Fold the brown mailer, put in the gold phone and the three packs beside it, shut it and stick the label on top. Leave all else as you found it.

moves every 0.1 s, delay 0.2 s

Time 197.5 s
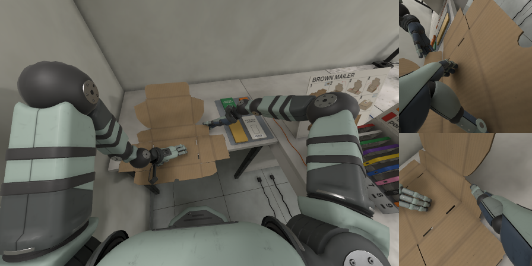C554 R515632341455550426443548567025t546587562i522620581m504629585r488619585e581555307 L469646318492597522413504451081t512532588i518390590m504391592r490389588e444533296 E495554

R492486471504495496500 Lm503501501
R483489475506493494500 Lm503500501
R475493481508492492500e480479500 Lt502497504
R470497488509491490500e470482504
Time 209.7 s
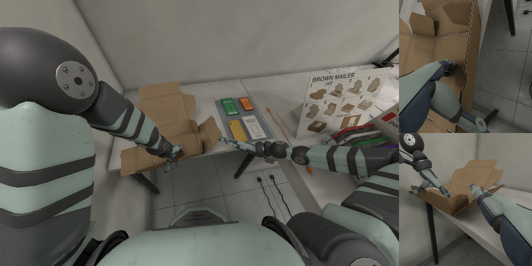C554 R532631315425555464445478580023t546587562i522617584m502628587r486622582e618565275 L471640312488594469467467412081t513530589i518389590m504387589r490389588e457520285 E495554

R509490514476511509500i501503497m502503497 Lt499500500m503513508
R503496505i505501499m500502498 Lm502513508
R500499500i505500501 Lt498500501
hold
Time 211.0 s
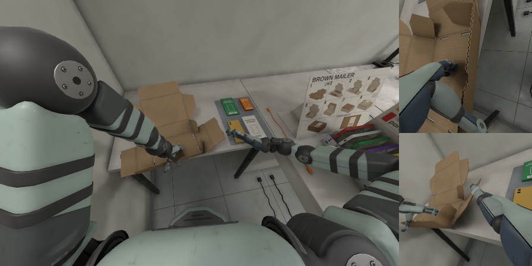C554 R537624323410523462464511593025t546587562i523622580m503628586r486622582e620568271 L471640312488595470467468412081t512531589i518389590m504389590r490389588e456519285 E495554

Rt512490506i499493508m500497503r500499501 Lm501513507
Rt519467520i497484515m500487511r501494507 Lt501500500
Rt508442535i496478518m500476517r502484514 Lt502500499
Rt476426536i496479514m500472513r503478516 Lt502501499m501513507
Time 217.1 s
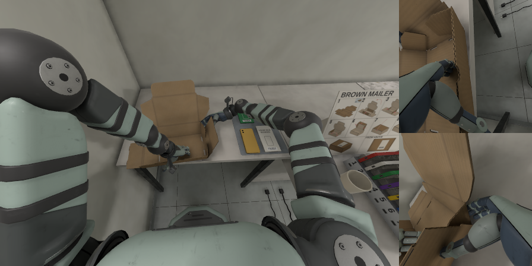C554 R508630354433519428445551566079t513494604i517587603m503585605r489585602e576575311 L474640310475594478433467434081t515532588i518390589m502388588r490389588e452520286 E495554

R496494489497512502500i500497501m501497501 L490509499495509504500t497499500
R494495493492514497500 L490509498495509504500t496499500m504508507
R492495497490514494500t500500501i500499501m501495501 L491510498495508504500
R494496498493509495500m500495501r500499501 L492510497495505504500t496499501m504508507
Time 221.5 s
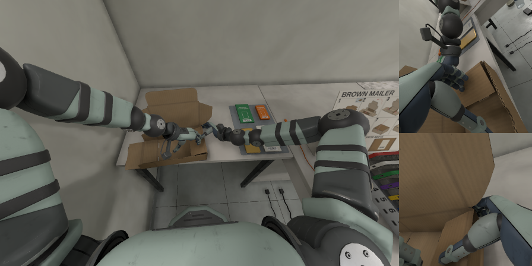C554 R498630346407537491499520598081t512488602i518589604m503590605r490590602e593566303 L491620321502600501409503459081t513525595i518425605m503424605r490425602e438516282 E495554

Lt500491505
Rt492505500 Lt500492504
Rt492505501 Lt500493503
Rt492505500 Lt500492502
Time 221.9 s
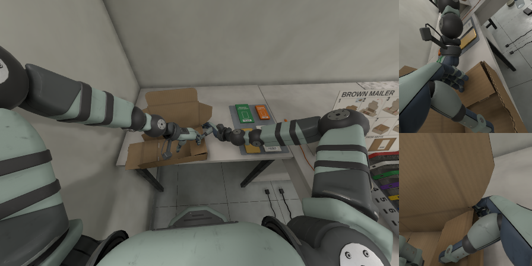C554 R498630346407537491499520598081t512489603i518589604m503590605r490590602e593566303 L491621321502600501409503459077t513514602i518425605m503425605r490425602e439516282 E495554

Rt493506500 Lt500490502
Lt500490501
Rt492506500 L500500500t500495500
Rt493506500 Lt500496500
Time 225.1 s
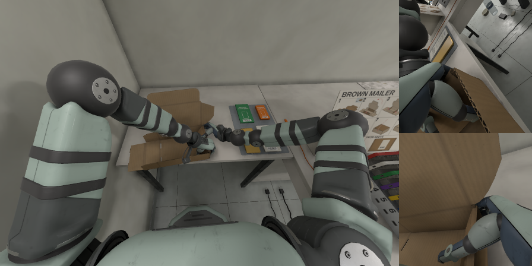C554 R498631346408538491499520598081t513489603i518590604m503590605r490590602e592566303 L508640322498600506401499484040t513495604i517443606m503443606r489443602e455532295 E495554

Lt502466492i500517494m500508496r501505499
Rt498501500 Lt501476493i499515494m500508496r501507498
Lt502476492i499521492m500512497r500506498
hold
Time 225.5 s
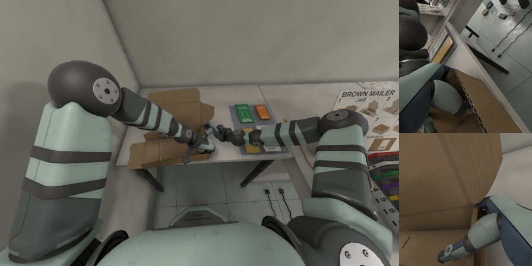C554 R498631346408538491499520598081t514489603i518590604m503590605r490590602e592566303 L508640322498600506401499484020t513480603i518447605m503446604r490446602e455532295 E495554

Rt497502500 Lt502476492i497520493
Lt501475491i493515494
Rt496503500i500499500
Rt496503500 Lt502472490i493516493m501509498r501502500
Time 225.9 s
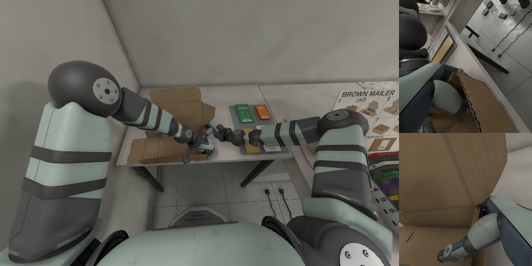C554 R498631346408538491499520598081t515489603i518590604m503590605r490590602e592566303 L509640322498600506401499484012t514479604i524455604m503452604r489450601e455532295 E495554

Rt496503500 Li494518492m501510497
Rt496504501 L499498500i496519491m501511496
Li498520491m501512495
Rt495502500
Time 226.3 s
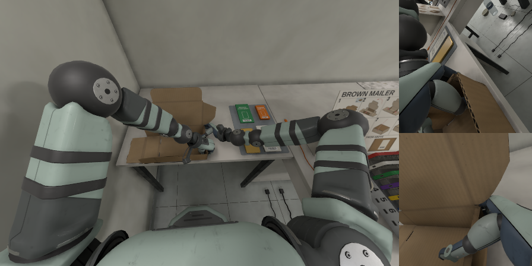C554 R498631346408538491499520598081t514492603i518589604m503590605r490590602e592566303 L509640322498600506401499484004t512471603i518456604m503454605r490452601e455532295 E495554

Rt495502500
Lt504479491i499514493m498508496
R500504499t495501500i500499500 Lt504483494i499512495m497507497
R500507499 Lt503486495i499510495m497506497r499500500
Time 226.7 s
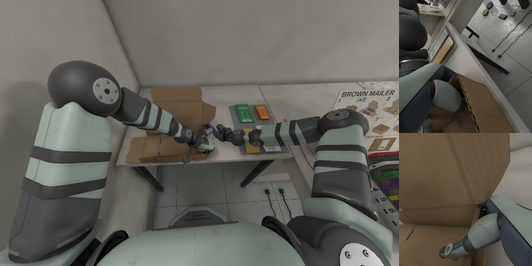C554 R498631346408538491499520598081t514494604i518589604m503590605r490590602e592566303 L509640322498600506401499484004t512473603i517457605m507456605r490452601e455532295 E495554

R500510499t494502500i500497501 Lt503488496i499509496r499499501
R501513499i500496501 Lt504490497i500508496m500506497
R501514499t491503500i500495502 Lt504491497
R501516498i500495501 Lt504491498m501505498r500501500
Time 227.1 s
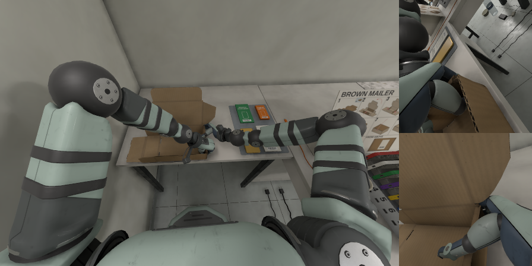C554 R498632347408537491499520598081t517493603i518588604m503590605r490590602e592567304 L509640322498600506401499485005t512474603i516457605m503455605r489452601e455533295 E495554

Rt489504500i500496501 Lt503492498i500508497
R502514498t487504500i500496501
Rt486503500 Li500507498
Rt486502500i499498501
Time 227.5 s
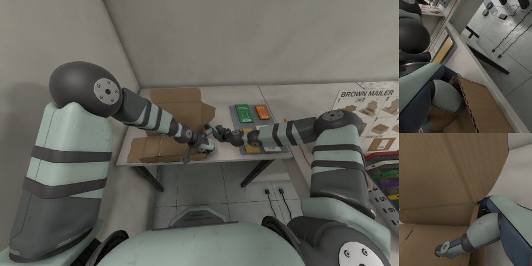C554 R498633347408538491499521598081t522492603i518582606m503590605r490590602e591567305 L509640323498600507401499485006t512474604i517457605m503456605r489452602e455533296 E495554

Rt487503500i499498500
Rt487503500 Lt503492498i499507497
Ri500499500
Rt487502500i500504500
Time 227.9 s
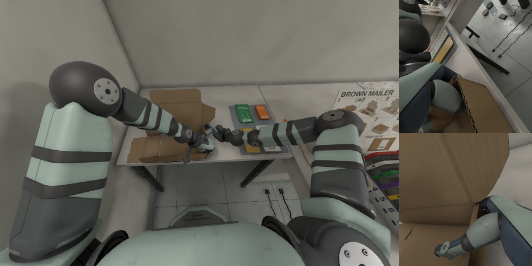C554 R498633347408538491499521598079t522492603i517579606m503590605r490590602e591567305 L509640323498600507401499484006t513475604i517457605m503456605r489452602e455533296 E495554

Rt487502500i501508499 Lt502492498i500506497
Rt487502500i501508498
Ri501506498
Rt487502500i500504498
hold
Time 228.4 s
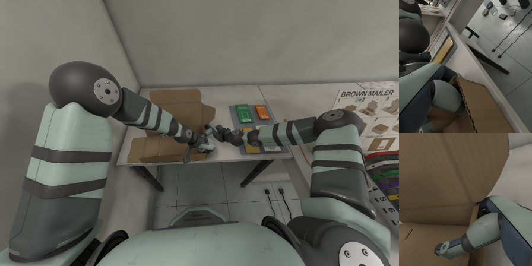C554 R498633347408538491499521598081t523492603i518588605m503590605r490590602e591567305 L509640323498600507401499484006t513475604i517457605m503456605r489452602e455533296 E495554

Rt484503500i500502499
Rt487502500
Rt484503500
Rt487502501
Rt485503500i500504499
Rt488503501
hold
Ri500499500
R502510498 Lt502489497i499507497m500506496r500501500
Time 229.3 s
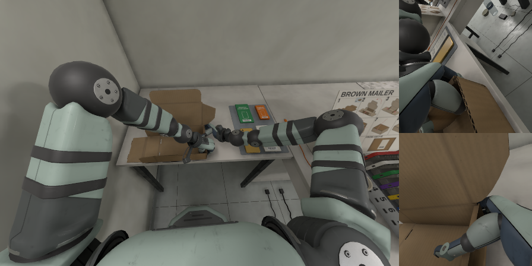C554 R498633347408538491499521598081t522490602i518590604m503590605r490590602e591567305 L509640323498600507401499484006t513475604i517457605m503456605r489452602e455533296 E495554

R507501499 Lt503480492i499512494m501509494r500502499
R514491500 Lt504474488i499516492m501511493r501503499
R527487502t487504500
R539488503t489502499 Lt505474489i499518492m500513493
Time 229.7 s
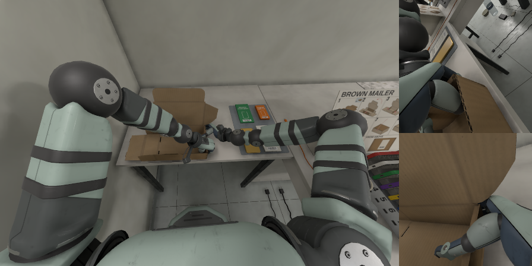C554 R500632347408539491499521598081t519492603i518589604m503590605r490590602e592566304 L509640323498600506401499485004t512473604i517457605m504456605r489453601e455533295 E495554

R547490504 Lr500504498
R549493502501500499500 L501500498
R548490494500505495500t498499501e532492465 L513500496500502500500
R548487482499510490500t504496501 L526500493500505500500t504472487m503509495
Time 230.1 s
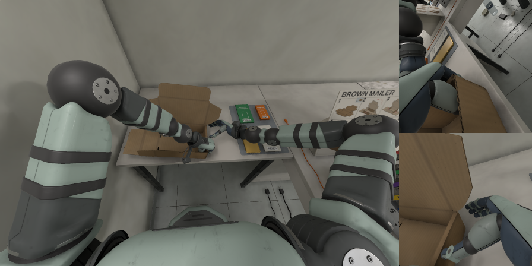C554 R516628348408538491499520598081t509494603i518589604m503590605r490590602e602563295 L508640323498600506401499485004t512474604i517458605m501457604r490454601e455532295 E495554

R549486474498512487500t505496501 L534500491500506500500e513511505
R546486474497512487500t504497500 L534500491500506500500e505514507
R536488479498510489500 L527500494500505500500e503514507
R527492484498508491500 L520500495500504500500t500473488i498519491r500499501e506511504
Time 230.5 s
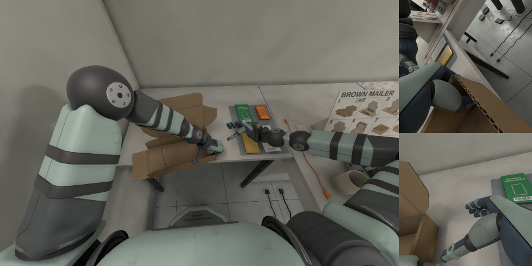C554 R537624342414551503516521596081t511491603i518589604m504590605r490590602e616559276 L520640320498600506400499491003t516474604i517458606m502460603r490456600e460534295 E495554

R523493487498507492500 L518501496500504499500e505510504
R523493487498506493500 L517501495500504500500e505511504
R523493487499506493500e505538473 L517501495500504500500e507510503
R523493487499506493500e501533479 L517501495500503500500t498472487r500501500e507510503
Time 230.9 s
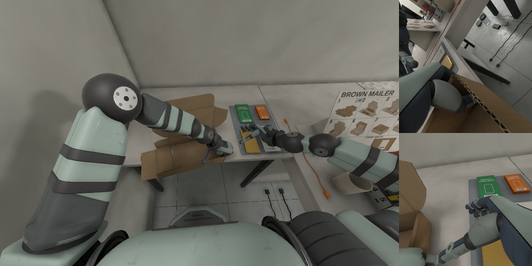C554 R550621335422561511530521593081t513489603i518589604m504590605r490590602e625566258 L529640318499600506400499498003t516474604i518458606m502460603r490455601e461539297 E495554

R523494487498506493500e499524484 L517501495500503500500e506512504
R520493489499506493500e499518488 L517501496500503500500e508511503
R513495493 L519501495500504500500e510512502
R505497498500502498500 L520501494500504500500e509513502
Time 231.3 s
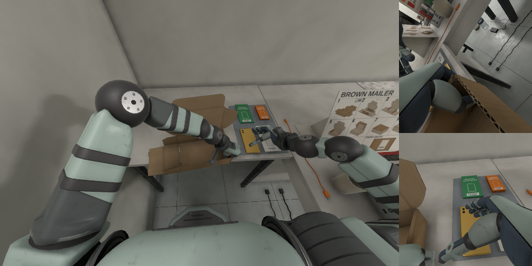C554 R560618331429569517540519590081t513489603i518589604m504590605r490590602e626581248 L536640317499600506400499502003t516474604i518458605m502460603r490456601e463543299 E495554

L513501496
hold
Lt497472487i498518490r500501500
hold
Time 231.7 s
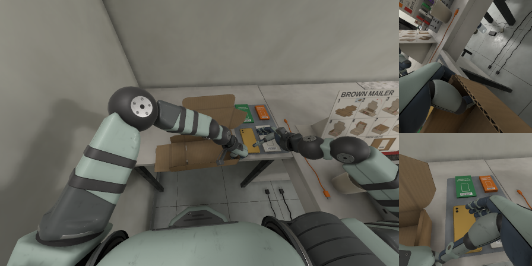C554 R562618330432571519543518588081t513489603i518589604m504590605r490590602e625584246 L543640316499600506400499506003t515474604i518458605m502460603r490456601e467546299 E495554

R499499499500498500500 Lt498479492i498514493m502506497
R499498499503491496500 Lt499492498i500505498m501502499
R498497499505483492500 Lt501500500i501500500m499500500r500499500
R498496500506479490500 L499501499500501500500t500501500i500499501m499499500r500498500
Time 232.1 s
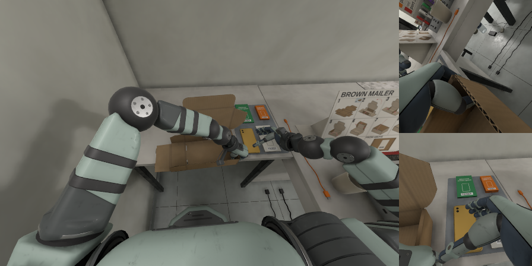C554 R562618330432571517541517590081t513489603i518589604m504590605r490590602e625584246 L543640316499600506400499506003t515475604i518458605m503460603r489456601e467547299 E495554

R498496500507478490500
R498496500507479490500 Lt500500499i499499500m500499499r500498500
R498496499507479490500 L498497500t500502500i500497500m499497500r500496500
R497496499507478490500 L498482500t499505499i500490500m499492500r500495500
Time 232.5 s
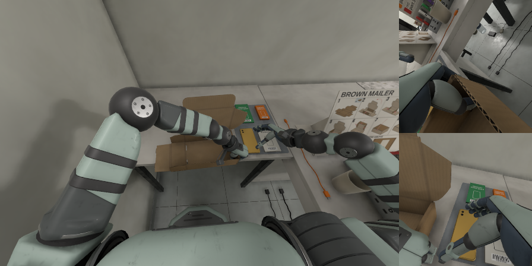C554 R562617330439579504513505599081t513489603i518589604m504590605r490590602e625583246 L543640315499600506400499507007t516477604i518456606m502459603r489455601e467547299 E495554

R497496499506478490500 L498465500501499499500t498508500i500483498m500487501r500492501
R497496499506479490500 L493454500500496498500t497509500i499483498m500487501r500489501
R497496498507479490500 L485452500500491497500t498504501i500490499m501490502
R497496498507479490500 L470461502499482494500t499500501m501494502r500494501
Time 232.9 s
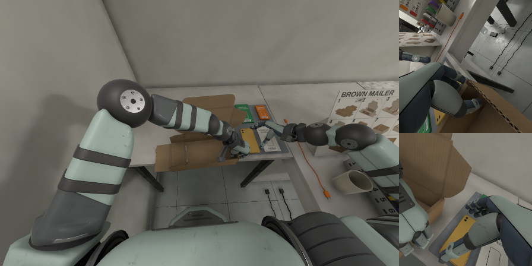C554 R561616329452588495481496598081t513489603i518589604m504590605r490590602e626577249 L543631316500600506400500506023t514483604i518446605m501449604r489448601e465542298 E495554

R497496499507478490500 L456470504498473491500t500497500m502496501e446479493
R496496499506478490500 L448475505498469489500t500496500i500501501m501498500
R496496499506479490500 L451478505499471489500t500496500
R497497498507479490500 L470486502499482493500
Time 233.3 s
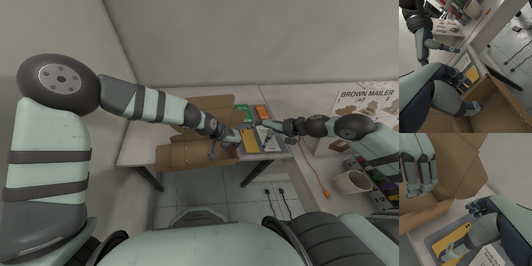C554 R561614329470595491447491584081t513489603i518589604m504590605r490590602e625567255 L526614318510599506405511470031t513484604i518439605m503440605r489440602e442528292 E495554

R498497498507479490500 L489495500499493498500
R499497498507479490500e494483513
R498497498506478490500
R497497498506478490500
